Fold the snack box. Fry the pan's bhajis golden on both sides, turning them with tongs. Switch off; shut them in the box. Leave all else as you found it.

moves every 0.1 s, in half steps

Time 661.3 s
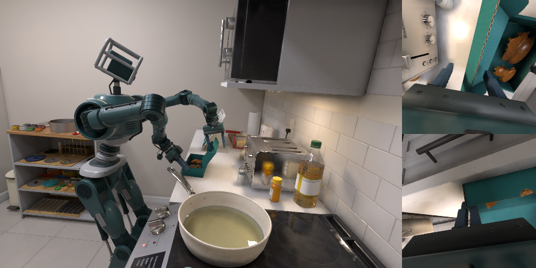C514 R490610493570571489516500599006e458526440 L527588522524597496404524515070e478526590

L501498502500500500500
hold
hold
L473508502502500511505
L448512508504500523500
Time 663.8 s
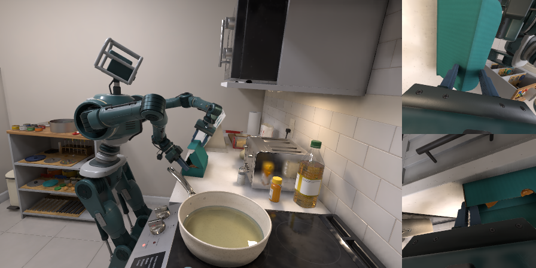C514 R490610493570571489515500599006e458526440 L498586527462592506409461514048e479530586

L497508500495500470500
L497510500495500470495
L498510501496500471500
L500510500496500474500e488478526
L500512500496500474500
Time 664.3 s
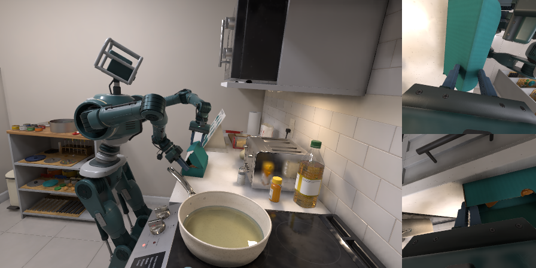C514 R490610493570571489516500599006e458526440 L498588527487599502402487516043e477525594

L500512500496500474493
L500512500496500474500
L502510499496500477500
L503510500496500477497
L503510500496500477493
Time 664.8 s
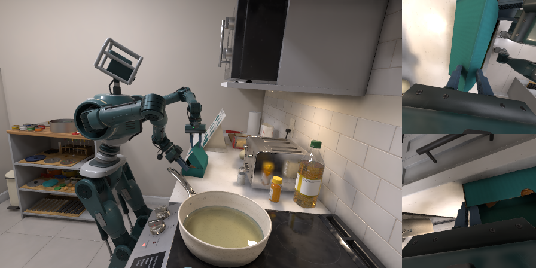C514 R490610493570571489516500599006e458526440 L498591527510600498402510516031e474521599

L503510500496500477500
L503508500497500479500
L503508500497500479497
L504508499497500481490
L507506499
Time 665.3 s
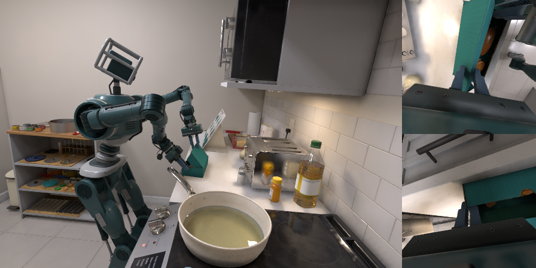C514 R490610493570571489516500599006e458526440 L499593527528596495405528515021e473519601

L509502498501500502500
L507502499501500504500
hold
hold
hold
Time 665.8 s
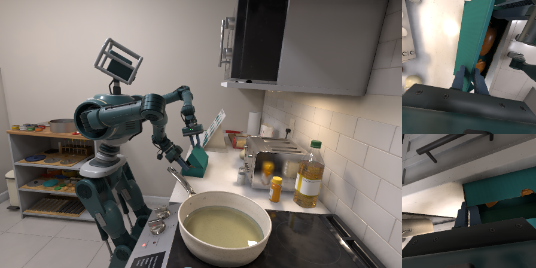C514 R490610493570571489516500599006e458526440 L499592527526596496405527515020e473520601

R500500500500500500500 L500500500
hold
hold
hold
hold
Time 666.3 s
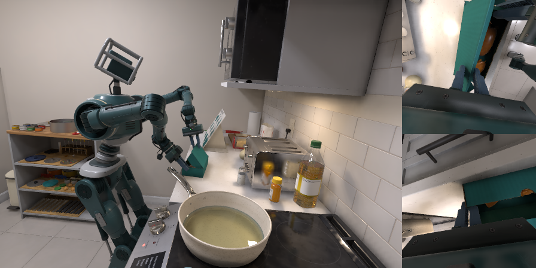C514 R490610493570571489516500599006e458526440 L499592527526596496405527515020e473520601

R500500500500500500518
hold
hold
hold
R500500500500500500506
